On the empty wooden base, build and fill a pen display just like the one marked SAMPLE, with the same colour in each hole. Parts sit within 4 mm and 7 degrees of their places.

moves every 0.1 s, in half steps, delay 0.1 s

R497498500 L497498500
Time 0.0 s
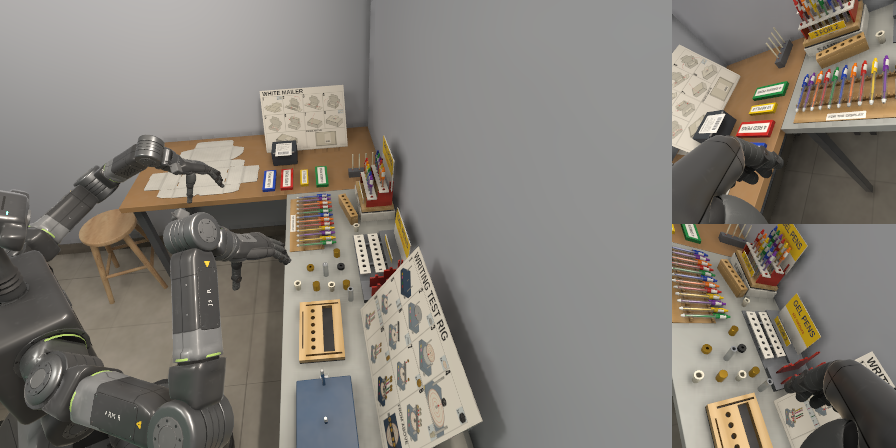C542 R451651380500600500569500572096t515488623i521606624m504606625r487607622l472604602e441646297 L385671483500600500431500428096t515512623i521394624m504394625r487393622l472396602e299659480

R496494498 L497494500
R496484498e503496506 L496482498e504498496
R494470497501500499500e502488509 L496470496501500499500e508492490
R494458497e500478508 L496460496e505480487
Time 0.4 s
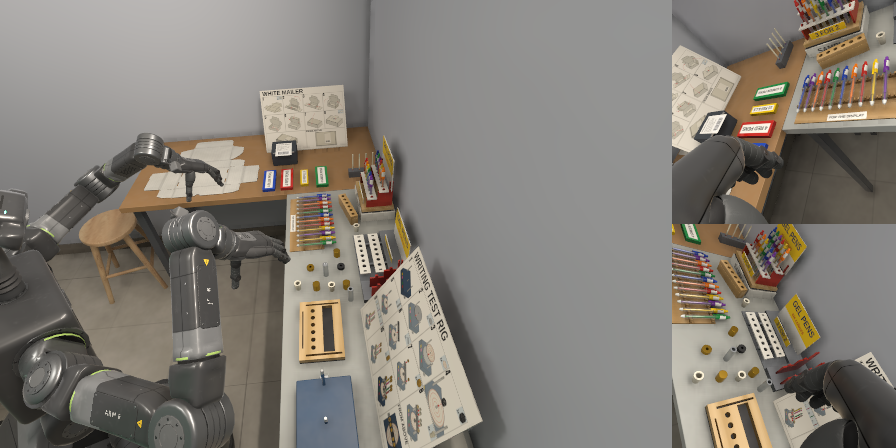C542 R451649380500600500569500572096t515488623i521606624m504606625r487607622l472604602e441646297 L385668483500600500431500428096t515512623i521394624m504394625r487393622l472396602e300658480

R494452497e498470510 L496452498e506470486
R497446500e499466517 L497444500e509466486
R499452501e498468513 L497454500e506468486
R499454501e497464508 L499456501e502466487
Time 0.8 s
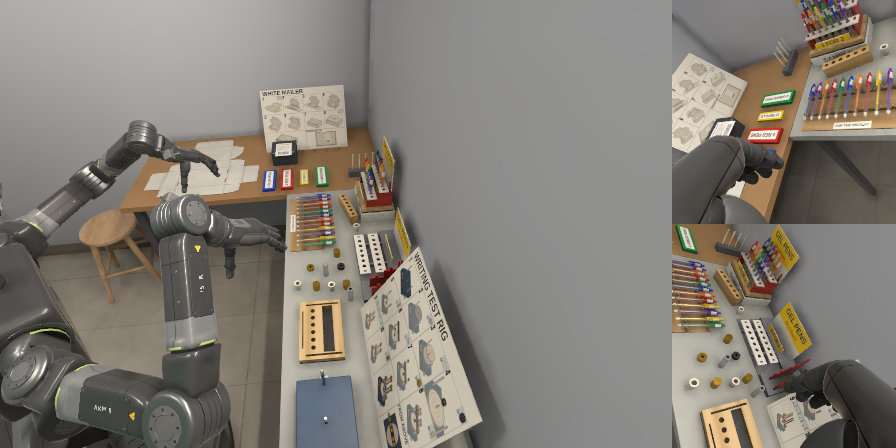C542 R451639380500600501569499572096t515488623i521606624m504606625r487607622l472604602e441640299 L385658482500600500431501428096t515512623i521394624m504394625r487393622l472396602e301652477

R497460500e494464503 L497460500e501466489
R496460498e496468504 L497460500e501468489
R497460500e496466504 L497460500e501468489
R499458501e496464504 L497458500e501464489
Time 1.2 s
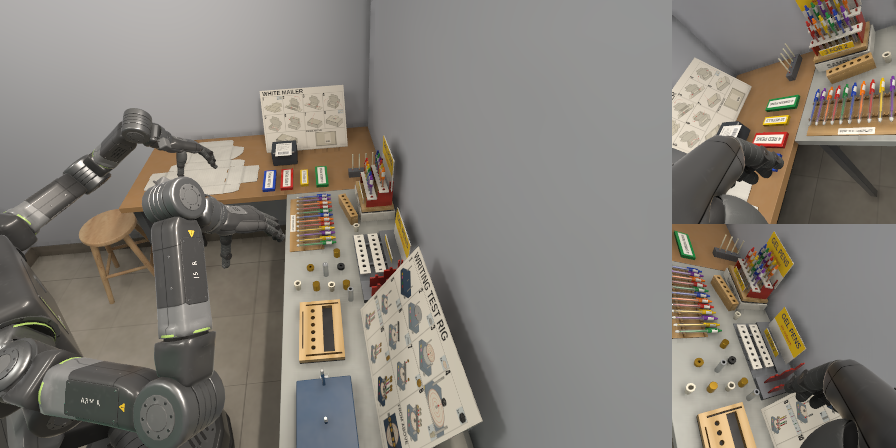C542 R451631379500600501569499572096t515488623i521606624m504606625r487607622l472604602e440633301 L385650482500600500431500428096t515512623i521394624m504394625r487393622l472396602e302645475

R499458501e496462504 L497458500e501464489
R497454500e496462504 L497456500e502462490
R497460500e496466504 L499462501e502466490
R497462500e498466504 L499462501e500466492
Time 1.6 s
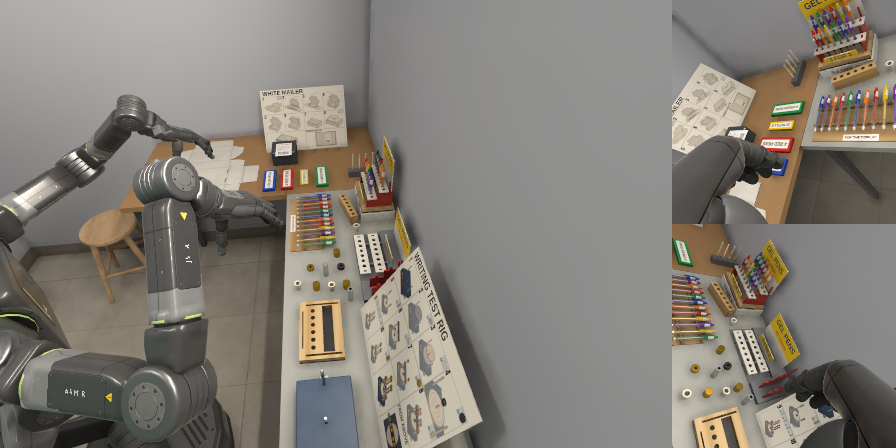C542 R451622380500600501569499572096t515488623i521606624m504606625r487607622l472604602e439625301 L385641482500600500431500428096t515512623i521394624m504394625r487393622l472396602e302637472

R497458500e497464506 L499458501e502464490
R497452500e498460507 L497454500e503462492
R499458501e498464507 L497460500e503464492
R499458501e498464507 L497460500e505464493
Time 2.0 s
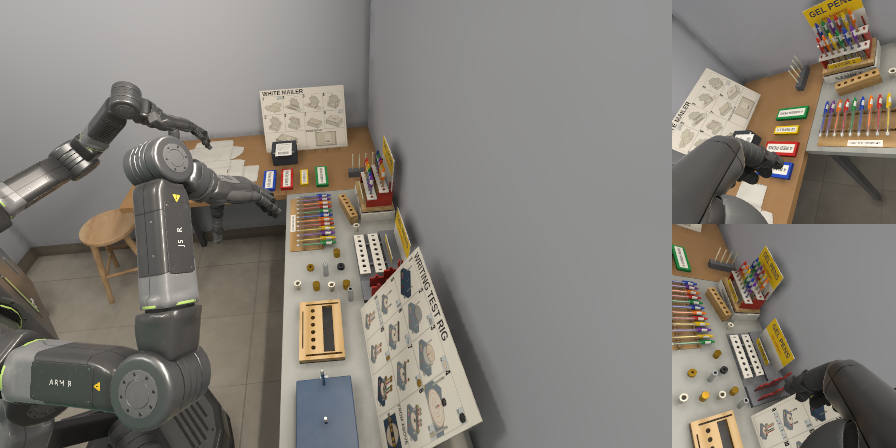C542 R451613380500600501569499572096t515488623i521606624m504606625r487607622l472604602e439617302 L385633483500600500431501428096t515512623i521394624m504394625r487393622l472396602e302630471

R497460500e500468508 L497460500e505468493
R497458500e501466510 L497458500e507468493
R497458500e501466510 L497458500e507468493
R497462500e500470508 L497464500e507472493
